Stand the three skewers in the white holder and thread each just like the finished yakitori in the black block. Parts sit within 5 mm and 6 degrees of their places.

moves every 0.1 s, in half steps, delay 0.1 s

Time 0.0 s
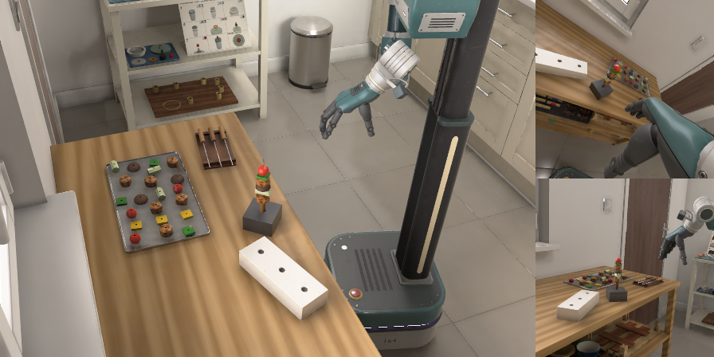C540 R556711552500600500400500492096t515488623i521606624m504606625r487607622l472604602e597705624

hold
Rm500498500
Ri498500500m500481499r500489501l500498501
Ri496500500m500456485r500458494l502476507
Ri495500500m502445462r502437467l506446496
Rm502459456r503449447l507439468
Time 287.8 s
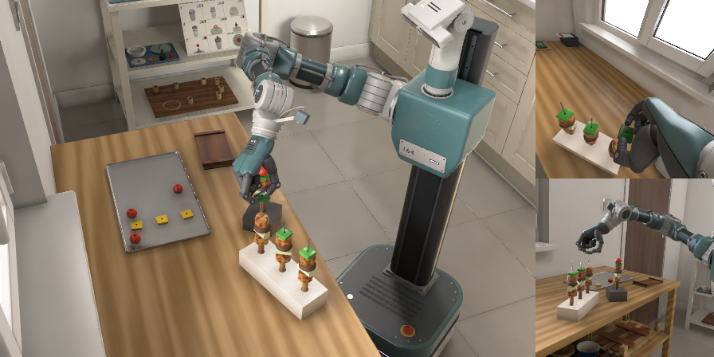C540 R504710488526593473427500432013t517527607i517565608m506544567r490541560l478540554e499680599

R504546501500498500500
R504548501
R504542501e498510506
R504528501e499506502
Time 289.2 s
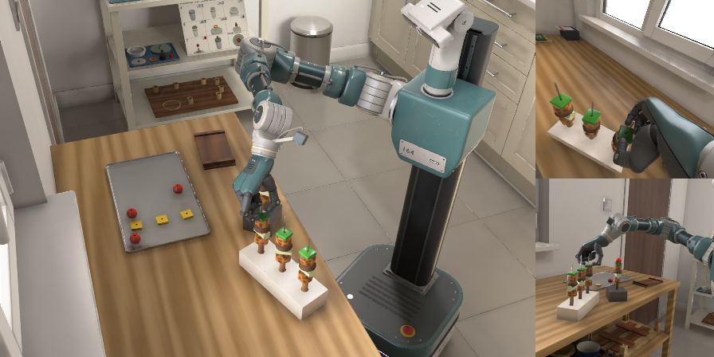C540 R504722488526593473428500431015t517526607i517567608m506544567r490541560l478540554e498684600

R496458507m500500504r500499503l500500503
R484456516501500498500m500500505r500499504
R463472534501500496500i500501499m500500504r500499503
R446496549502500494500t500501499m500500503l500500502
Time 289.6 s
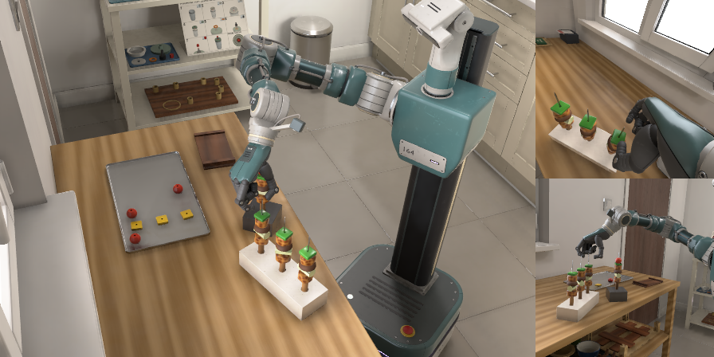C540 R502714490527592473428501431022t516521607i517572608m506544572r490540563l478540557e499683601

R429522554502500494500t500501500r500500502
R418538549502500494500e501532542
R410548537m500500501l501499501e501526530
R405548525502500501500
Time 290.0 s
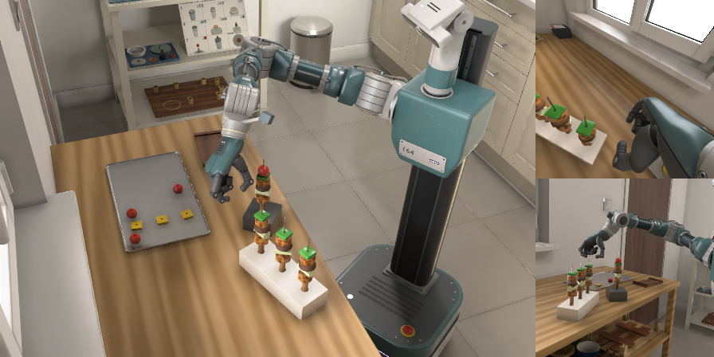C540 R486719500531591474428504431021t516522607i517572607m506544574r490540566l478540559e499688610

R402550516
R399550511
R400550509499500504500
R400550509
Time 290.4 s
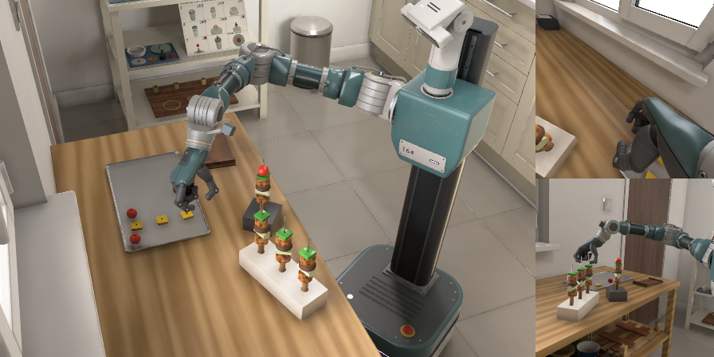C540 R464730503530592474428504431021t516522607i517572607m506544574r490540566l479539559e498693610

R400550509499500504500
R400550509499500504500e489522450
R402550509e492524442
R406548509499500504500e492528430
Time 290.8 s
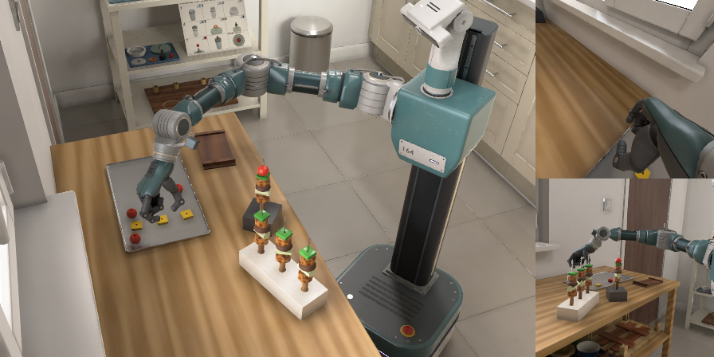C540 R443740505528592473428502431021t516522607i517572607m506544574r490540566l479539559e496697602

R422546508
R442540504
R467532504
R489520503
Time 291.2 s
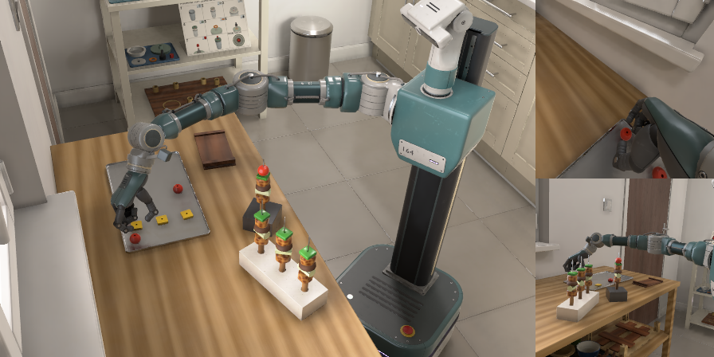C540 R427750506527592473428501431021t516522607i517572607m506544574r490540566l479539559e495703589

R499508502
hold
R504498501501500503500
hold
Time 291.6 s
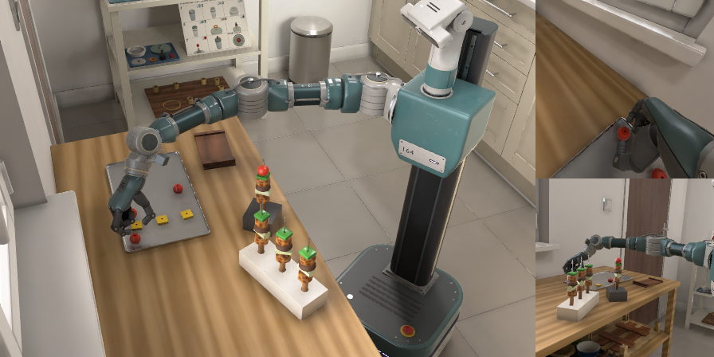C540 R426752506527592473428500431021t516522607i517572607m506544574r490540566l479539559e495705586

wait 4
R504496499
hold
hold
hold
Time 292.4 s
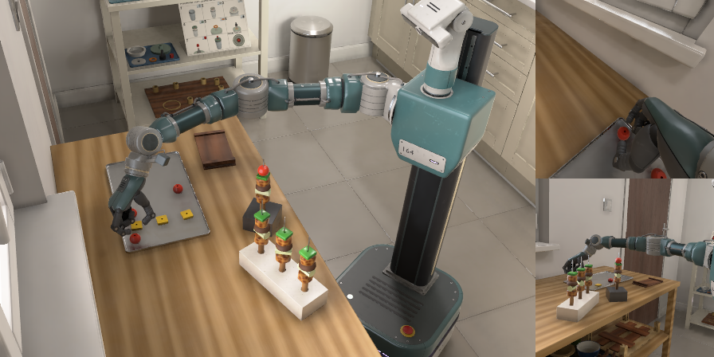C540 R426752506526593473428500431021t516522607i517572607m506544574r490540566l479539559e495705587

R501502498
R498508493
R497518491
R499526491
R499528496498500499500
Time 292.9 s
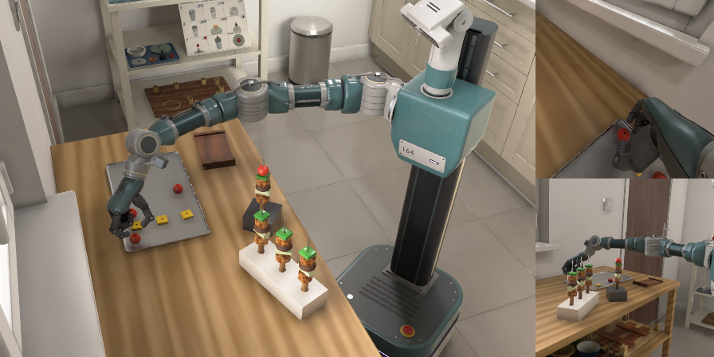C540 R425754505526593473428500431021t516522607i517572607m506544574r490540566l479539559e496706583

R501524498
R504516501
R506506502
R504500501
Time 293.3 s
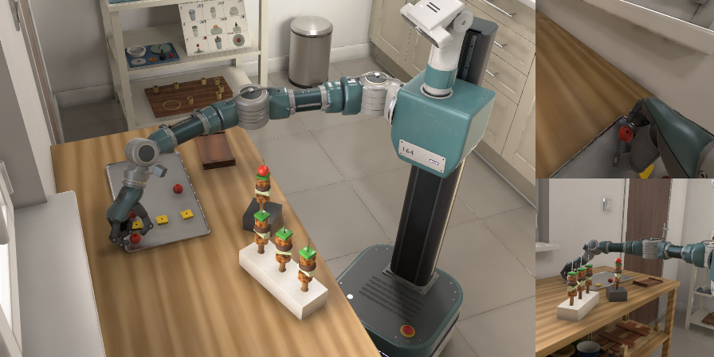C540 R424759504526592473428500431021t516522607i517572607m506544574r490540566l479539559e496709581

hold
hold
hold
hold
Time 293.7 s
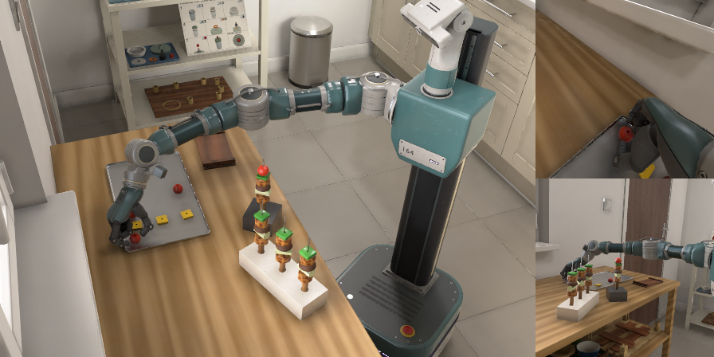C540 R424759504526593472428500431021t516522607i517572607m506544574r490540566l479539559e496710581

hold
R505498504t501505499i501495500
R504498506
Rt501504500
Ri500495500
Rt500501500
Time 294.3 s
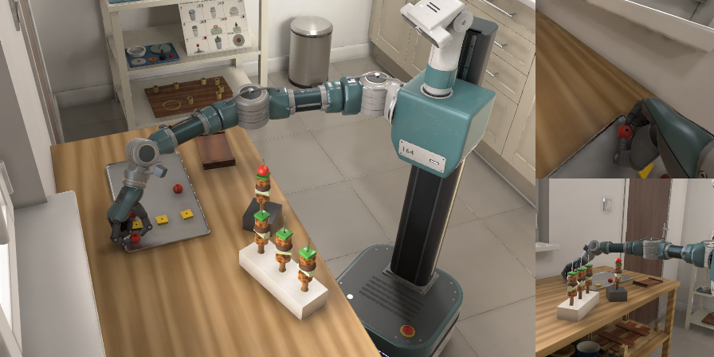C540 R424759505526593472427500431014t517526606i518567607m506544574r490540566l479539559e496710581

Rt500498500i499500500
Rt500500499i500499499m500500499r500500499l500500499
Rt500502499i500498499m500500497r500500497l500500497
Rt500503499i501496499
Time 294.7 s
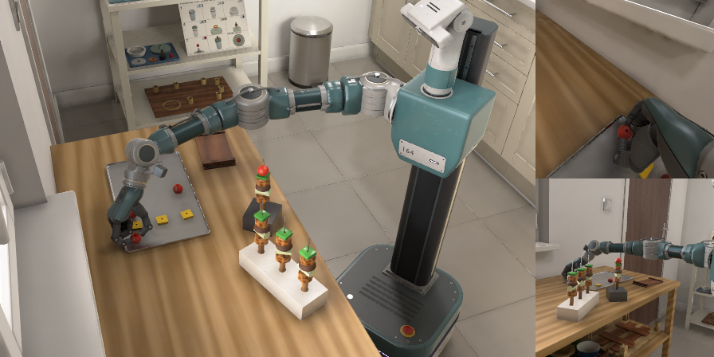C540 R424759505526593472428500431014t517526606i517566607m506544574r490540566l479539559e496710581

Rt500503499m500500497r500500497l501500497
R504490501i501496499m500500497r500500497l501501498
R506480500m500500497r500500497l500501498
R514466496m500500497l500501498
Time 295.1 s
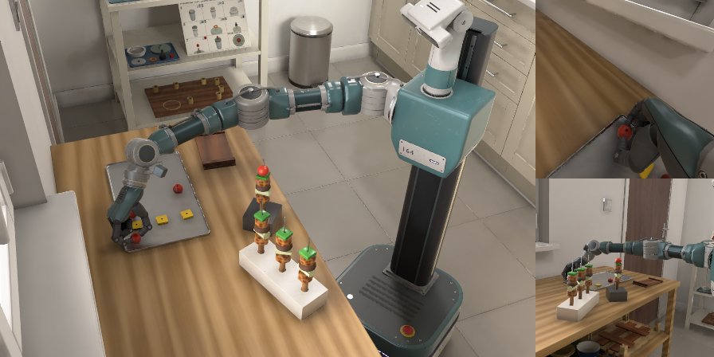C540 R424759505526593473428500431012t517527606i518565608m506544570r490540562l479539555e496710581

R526454492501496503500t500502499m500500497r500501498
R544444481503492503500
R562442472503490503500e498462525
R580440463504488501500i500495498m500501499r499501499l500501499e501460523
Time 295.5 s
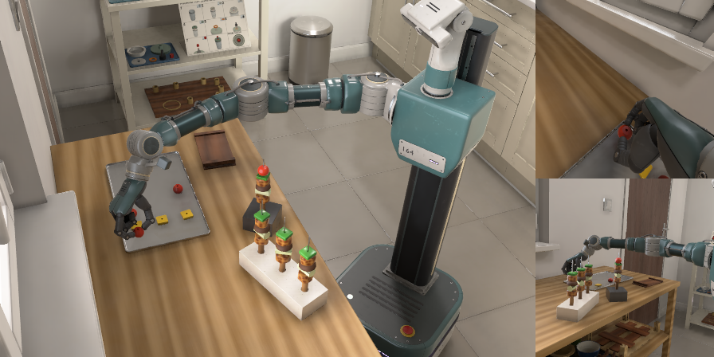C540 R428751503526593474429500429012t518528606i518565608m506544567r491541559l479540553e495705586

R589440462504486501500e502462520
R592442459503486503500
R592444457503486503500
R592444457503484503500
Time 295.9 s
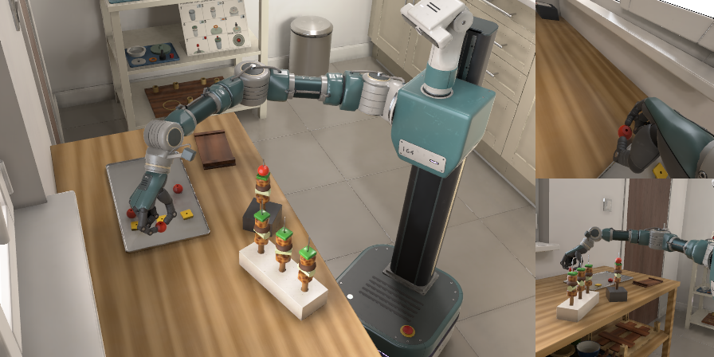C540 R445739495527594479436501423012t518528606i517565608m506545566r490541558l479541553e496697591

R592442457503484503500
R592442457503484503500e508462484
R592442457503486503500e508462477
R592442457503486503500e509466473
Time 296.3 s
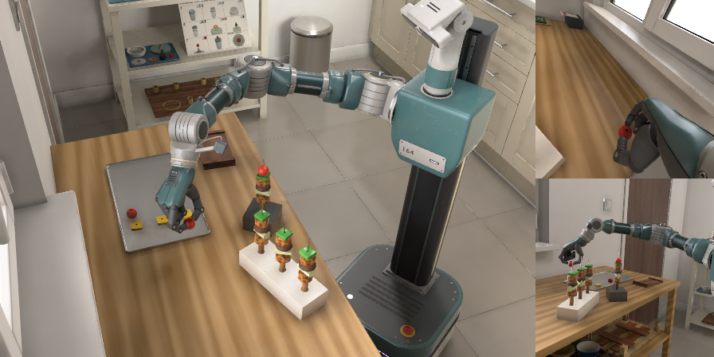C540 R464728486526595484445501416012t518528606i517565608m506545566r490541558l479541553e497690590

R594442458503484503500
R592442457503484503500
R592444457503486503500
R594448458501486503500e515468461
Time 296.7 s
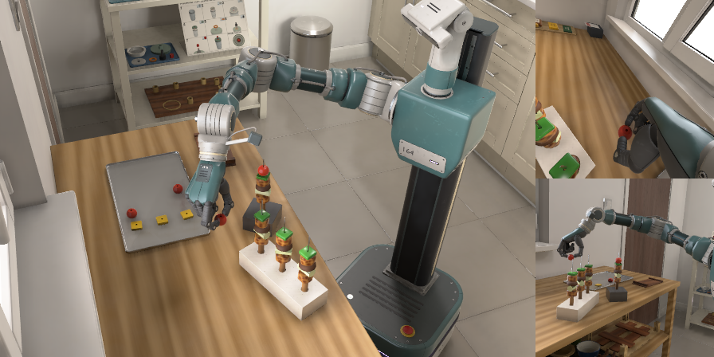C540 R483716478525596489454502411012t518528606i517565608m506545566r490541558l479541553e499683584

R596454458498488499500e516468463
R600464460496490494500e513478466
R600472460495490490500e513484468
R594480464494492487500e510492472
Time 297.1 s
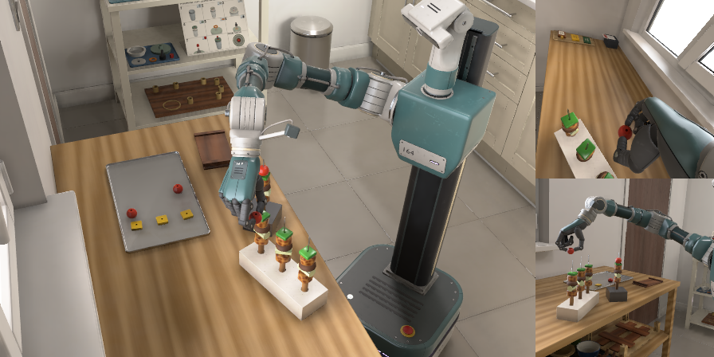C540 R503707469526596491462502407012t518528606i517565608m506545566r490541558l479541553e502677577

R584484469491494489500
R565490477492496491500
R540494486496498494500
R521498494
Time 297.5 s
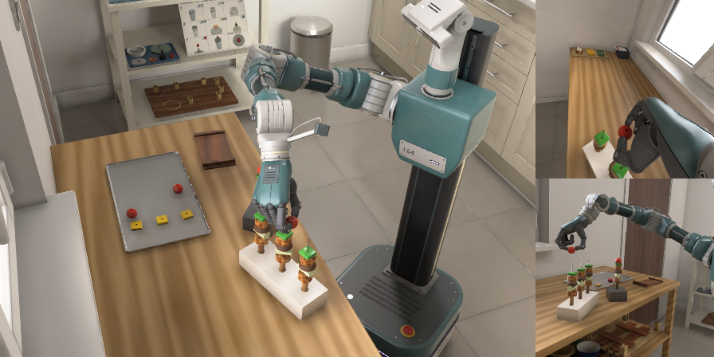C540 R520703462534593488467500406012t518528606i517565608m506545566r490541558l479541553e504675572

hold
hold
R503498499
hold
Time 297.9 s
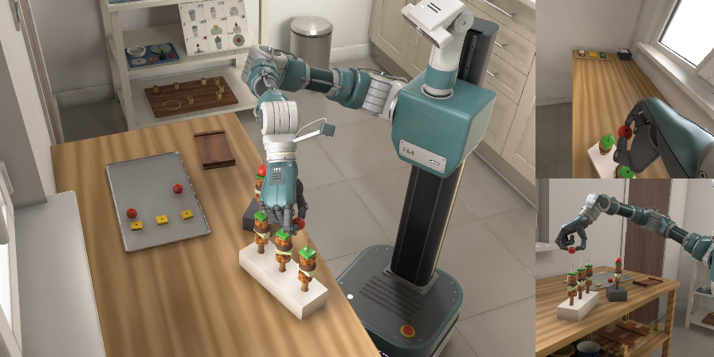C540 R522703462535593488467500405012t518528606i517565608m506545566r490541558l479541553e504675571

hold
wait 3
R501500503
hold
R502500501
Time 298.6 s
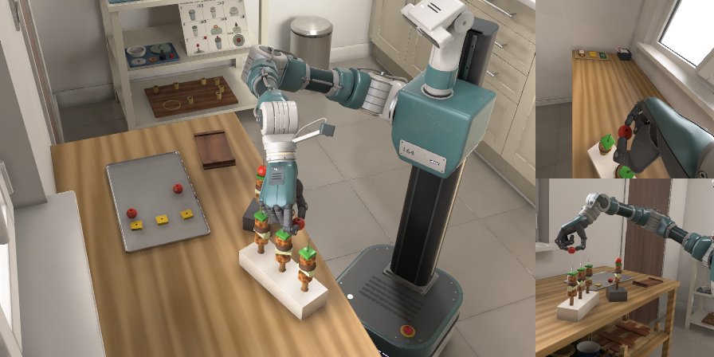C540 R522703462535593488467500406012t518528606i517565608m506545566r490541558l479541553e504675571

hold
hold
R511500499
R518500497t498501499
R527500494
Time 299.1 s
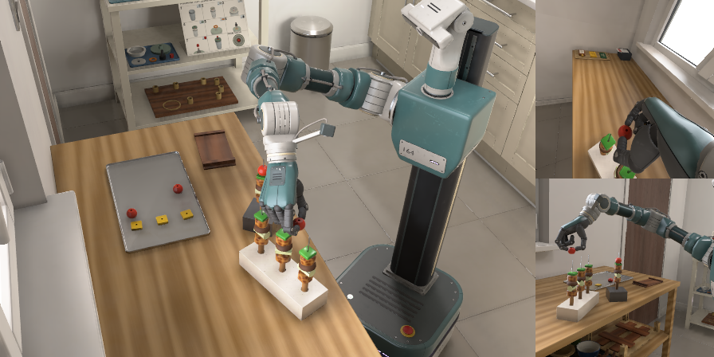C540 R523703461535593488467500406012t518528606i517565608m506545566r490541558l479541553e504675571

R532502494
R527506494
R518510497
R509516499
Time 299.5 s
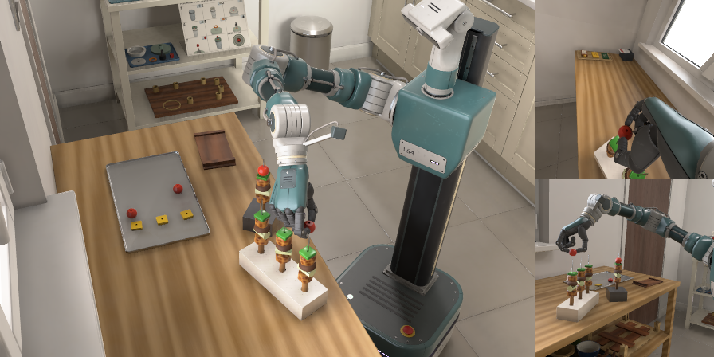C540 R528704460535593488467500406012t517528606i517565608m506545566r490541558l479541553e505675569

R506520502
R504530501e497506503
R504540501
R502546501
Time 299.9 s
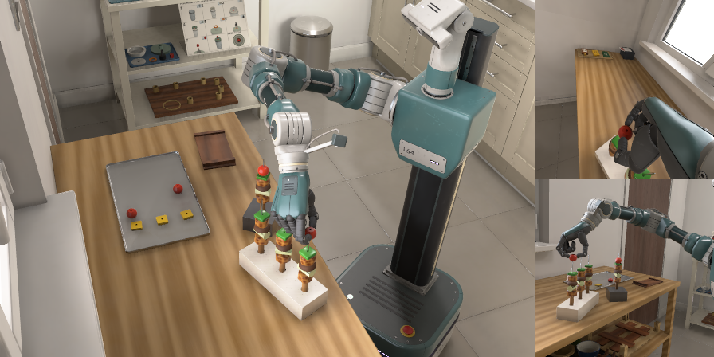C540 R528710460535593488467500406012t517528606i517565608m506545566r490541558l479541553e504676570

R502546501
R502532501
R504518501
hold
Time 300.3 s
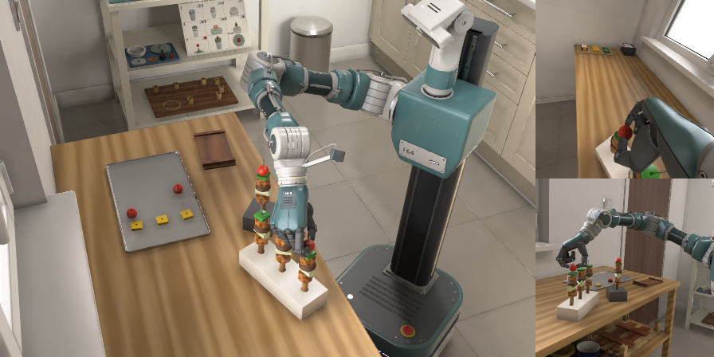C540 R528718460535593488467500406012t517528606i517565608m506545566r490541558l479541553e503679570

hold
hold
R502500501t500501500i500498499
Rt500500499i500499500
Rt500499500i500501500
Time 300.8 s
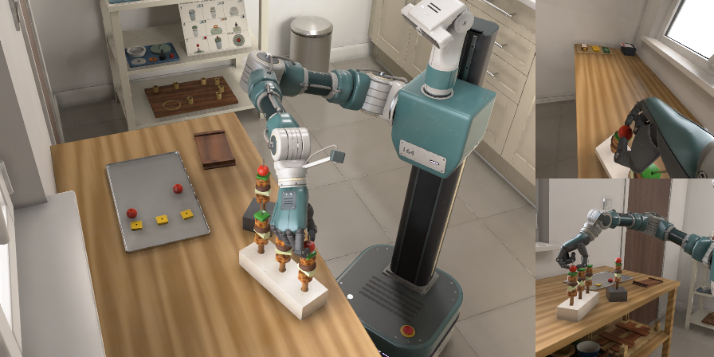C540 R528718460535593488467500406012t517528607i517565608m506545566r490541558l479541553e503679570

Rt500498500i500502500
R502488501t500497500i500503500
R499472502500502500500t499496500i499505500m500500501r500500501l500499501
R484454509497506501500t500496500i499505500m500499505r500500502
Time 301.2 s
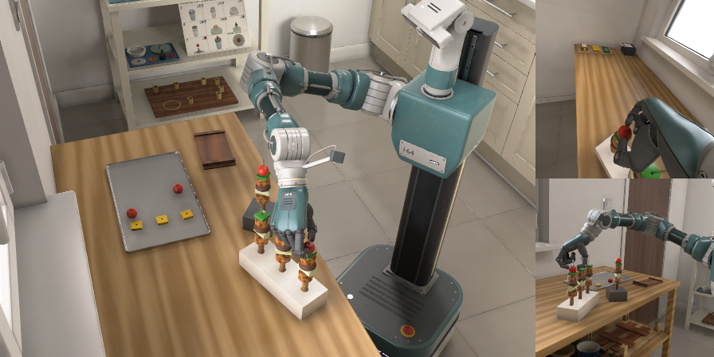C540 R528718460535593488467500406015t517526606i517567608m506545566r490541558l479541553e503679570

R466446518497512501500m500500506l501497503e502476526
R442444529497520503500m500500505r500500502l501498503
R424446538497526503500m500500504r500500502l501498503
R416458548498526506500r500500502l500500502
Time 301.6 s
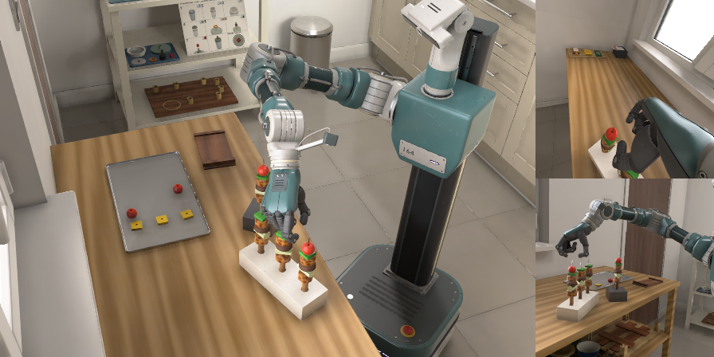C540 R521708463534593483459498409021t516522606i517572608m506544571r490541561l479539555e503675575

R416472554498522506500r500500502l500500502
R424496563499514504500r500500502e489510564
R430516571r500500502l500500502
R439534581500498500500r500500502
